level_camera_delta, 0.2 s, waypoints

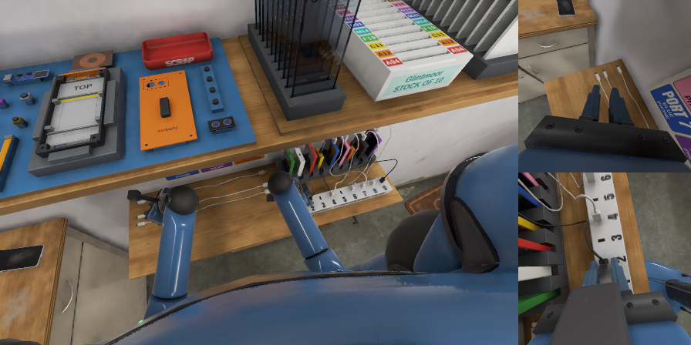R 181 781 354, 53 84 15, 27 0 -96, 26. L -337 670 268, -67 72 18, 26 0 97, 20. Base. Camera 839, 0 86 52, 100 0 0

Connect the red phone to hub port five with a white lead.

R496490498 L500500500 B500500500
